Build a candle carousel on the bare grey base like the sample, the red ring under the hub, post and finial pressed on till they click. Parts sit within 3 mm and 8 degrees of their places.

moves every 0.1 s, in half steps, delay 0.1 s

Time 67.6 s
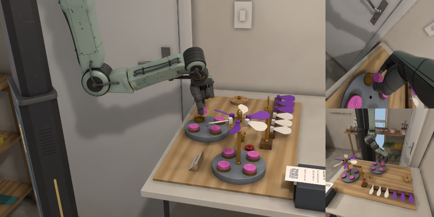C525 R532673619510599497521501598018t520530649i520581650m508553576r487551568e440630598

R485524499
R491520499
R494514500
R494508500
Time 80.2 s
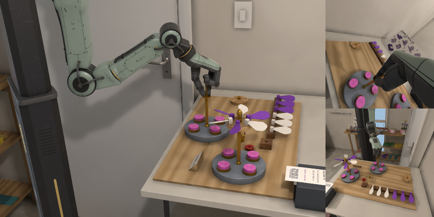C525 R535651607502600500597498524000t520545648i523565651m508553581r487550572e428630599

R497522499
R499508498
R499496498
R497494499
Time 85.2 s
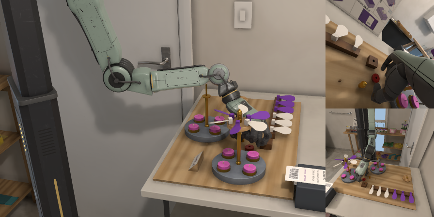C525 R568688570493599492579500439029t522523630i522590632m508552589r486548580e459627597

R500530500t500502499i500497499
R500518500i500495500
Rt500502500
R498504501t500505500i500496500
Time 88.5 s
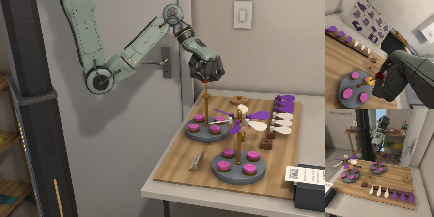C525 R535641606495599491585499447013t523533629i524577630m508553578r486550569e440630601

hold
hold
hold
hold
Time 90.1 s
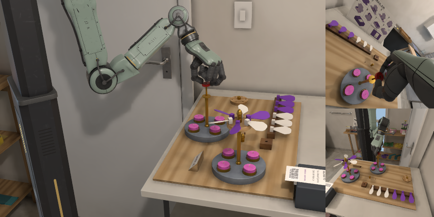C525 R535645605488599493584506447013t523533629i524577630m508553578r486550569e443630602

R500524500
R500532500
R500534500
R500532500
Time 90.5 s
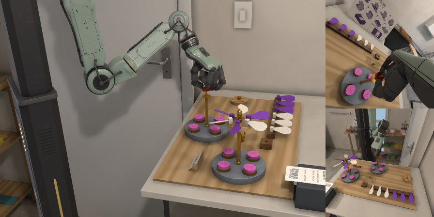C525 R535650605488599493584506447013t523533629i524577630m508553578r486550569e440630601

R500526500t500503498i500497500r500501500
R500516500
hold
hold
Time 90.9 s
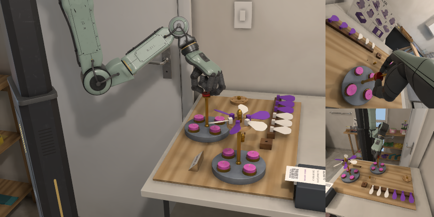C525 R535654605489599493584506447013t523533629i524577630m508553576r486551569e438630600

hold
Rt500502500i500499502
Rt501498507i498509512m500500503
Rt498480517i496528519m500499506r500499503
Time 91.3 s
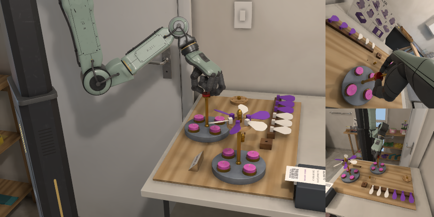C525 R535654605489599493584506447014t523533630i523577632m508553576r486551569e438630600

Rt492463518i497539515r500499506
Rt498461510i499533505m500499510r500499507
Rt501478502r500499507
Rt502490498i500508498m500500507r500499505
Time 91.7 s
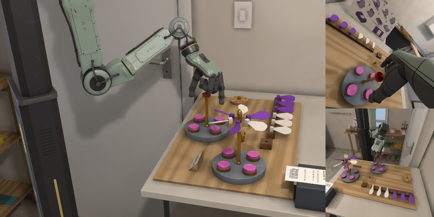C525 R535655605488599493584506447073t519494649i520620650m508552585r486550576e438630600

Rt500496499r500499503
Rm500501504
hold
R503492501500498500500t500507501i500497501m500501500
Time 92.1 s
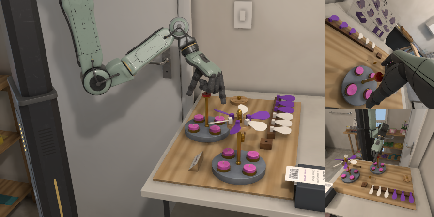C525 R535655605488599493584506447082t520487648i520625648m508552590r486549580e438630600

R501476502500492500500t500511501i500493502m500500499
R506466510502484499500t500507500i500490501
R516464524501476497500t500504500i500494501
R527482541503470497500t499503500i499496500
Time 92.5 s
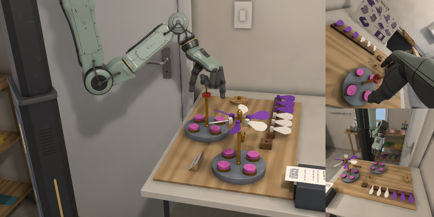C525 R536649607490599493589506454068t520497649i520615650m508553590r486549580e439630601

R539512562504468499500i500499500
R546534574504468499500t500507501i500495501m500500497r500500498
R549542577503468497500t500501500i500500499m500499500r500499500
R549544577505468496500t500501500i500501500m500500501r500500501
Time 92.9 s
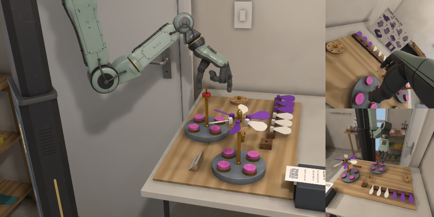C525 R545653621493599492597505477061t520502649i520612651m508553588r486549579e444630603

R549544577506470498500t500504500i500497500m500500499r500500499
R549544577506470498500t500499500i500501500m500501500r500501500
R549546577505468496500t500502500i500497500m500500499r500500499
R549546577507468495500t500496499i500501499m500500501r500500501
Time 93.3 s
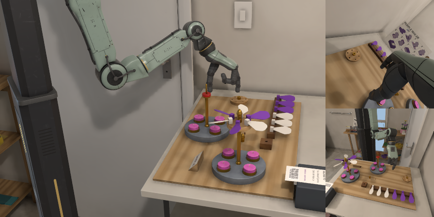C525 R555661636495600493600505498059t520504649i520611651m508552588r486548579e451628606

R549544577507468497500t500497500m500500501
R549544577506468498500t500497500
R549544577506468498500
R548542574506470498500
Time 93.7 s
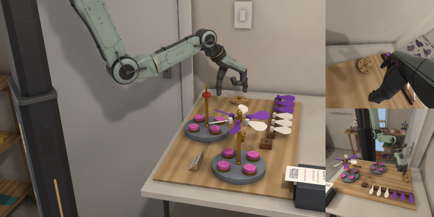C525 R567672655498600496597503525063t519500649i520612650m508553589r486548580e461626611

R543538567506474500500
R533528552506480500500
R521516531504486499500
R508508514
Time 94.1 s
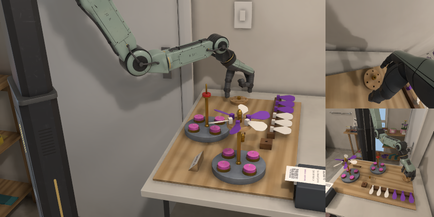C525 R576679668498600498590503542063t519500649i519612650m508553589r486549580e472621616

R501504504
hold
hold
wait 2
R500514500t500503500i500495500
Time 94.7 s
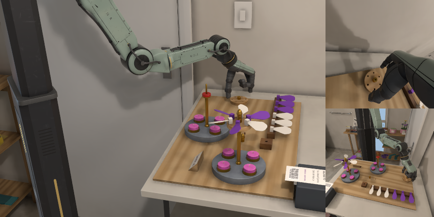C525 R576680669498600499590502544063t519500649i519612650m508553589r486549580e474620617

R500528500t500504500i500493500
R500534500t500504500i500493501
R501532502t500504500i500493501
R500520500t500504500i500494500
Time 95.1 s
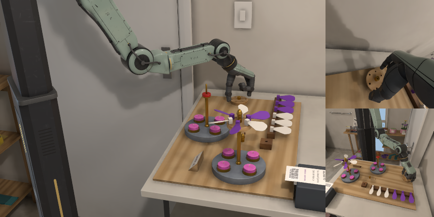C525 R576685669498600499590502544057t520503649i520606650m508553589r486549580e474620617

Rt500504500i500497500
Rt500504500i500497500
Rt500504500i500495500
Rt500499500i500496500
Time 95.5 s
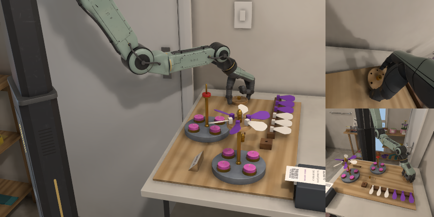C525 R576687669498600499590502544050t520508649i519601650m508553589r486548580e474620617

Rt500504500r500500499
R500498500t500509500i501493500m500500496r500500497
R497482499t500515499i501489499r500500496
R496462495m500500496
R488438479t501514500i501486499m500500496r500500497
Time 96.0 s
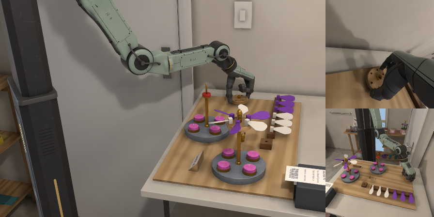C525 R576685669498600499590502544047t519510649i520600650m508553586r486549576e474620617

R477422462m500500496r500500497
R465418449m500500496r500500497
R462420440500502500500m500500496r500501497
R461420438m500500496r500501497
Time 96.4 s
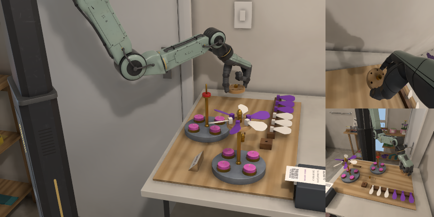C525 R571670662499600499590501544047t520510649i519600650m508553581r487549573e468623613

R461422438
R460424436499502503500m500501497r500501497
R456428431
R455434428499502503500
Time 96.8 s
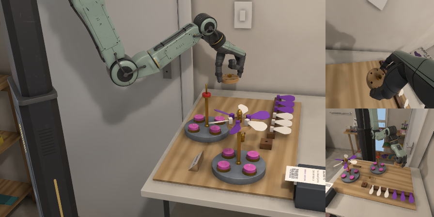C525 R563653648500600500591500542047t520510649i519599650m508553577r486550570e460626608

R451442423r500502499
R449452419499502503500
R446462416499504503500
R444470412
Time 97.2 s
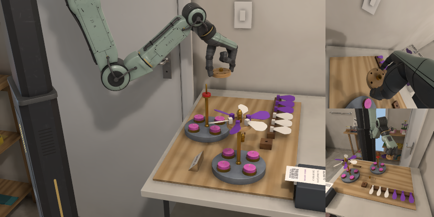C525 R551639629500600500591500540047t520510649i519599650m508554576r486552568e454628603

R444478410499502503500
R446486416499502503500
R454492426499502503500
R470504451
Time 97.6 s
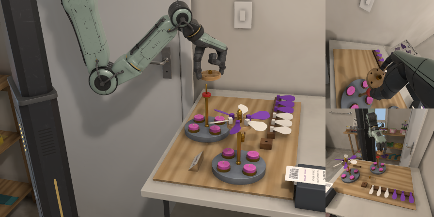C525 R539635611499600500592501539047t520510649i519599650m508554576r486552568e446629599

R488516479
R498512494
R499504498
hold
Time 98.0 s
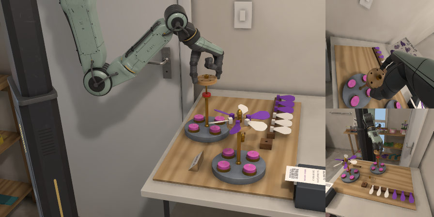C525 R536637606499600500592501538047t520510649i519599650m508554576r486552568e442630598

hold
R500500500
hold
hold
R500506500498502501500
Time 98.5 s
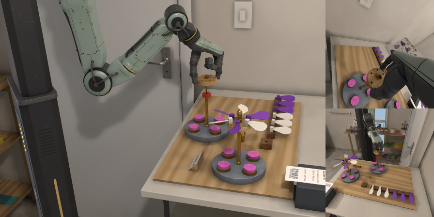C525 R536637606498600499592502538047t520510649i519599650m508554576r486552568e442630598

R499512498
R497514499498500501500
R500512500
R500506500
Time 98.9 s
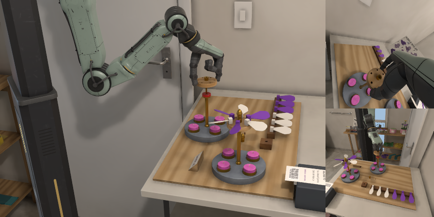C525 R535639606498600498593503538047t520510649i519599650m508554576r486552568e440630598

R500502500
hold
Rt499513499
R500502500
R500508500
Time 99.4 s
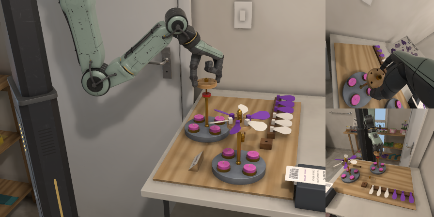C525 R536640606498600498593503538047t520510649i519599650m508554576r486552568e440630598

R500516500
R499524498
R499526498
R500524500
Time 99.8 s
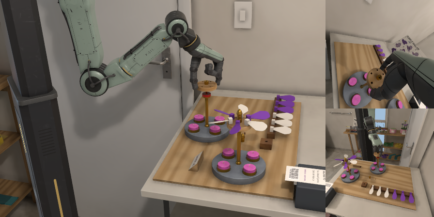C525 R536642606498600498593503538047t519510649i519599650m508554576r486552568e438630598

R500520500
R500512500
hold
hold
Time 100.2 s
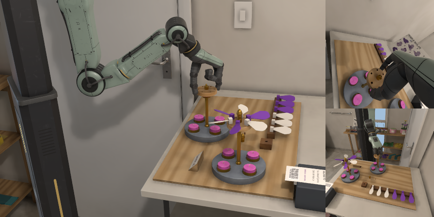C525 R536647606498600498593503538047t519510649i519599650m508554576r486552568e435630599

Rt501514499
Rt501510500i501490500
R499500498t500503500i500496500
R499502498t500499500i500501500
hold
Rt499499500
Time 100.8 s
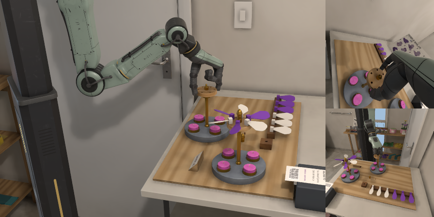C525 R535648606498600498593503538050t519509649i519601650m508554576r486552568e435630599

Ri500501500
Rt500497500i500503500
Rt500494500i500508500m500499504r500498503
Rt501495500m500500507r500497507
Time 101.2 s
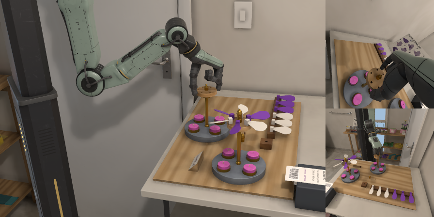C525 R535648606498600498593503538053t519507649i519603650m508554576r486552568e435630599

Rt501498500i500504500m500500507r500497508
Rt501501500i500499500m500499510r500498509
R500490500t500505500i500495500
R500474500500502500500t500508500i500492500
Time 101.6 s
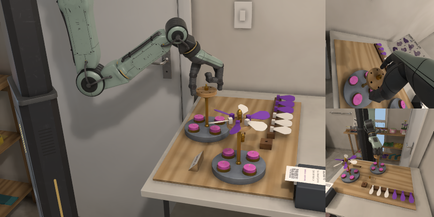C525 R535648606498600498593503538057t519504649i519608650m508552587r487548578e435630599

R505460496500510500500t500510500i500491500
R513452490502522499500t500511500i500490500
R531466479502530499500t500511500i500489500
R549492466500534500500t500510500i500489500
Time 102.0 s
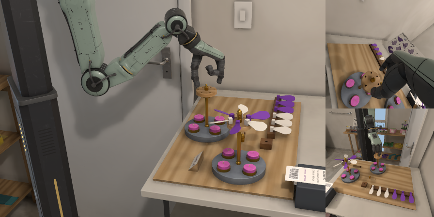C525 R537640605498600499595502530042t519514649i519598650m508552590r487548580e439630598

R565514453500534500500t500509500i500489500
R571528446499534498500t500509500i501489500
R571538446499536498500t500509500i500494500
R568544450499536498500t500503500i500495500
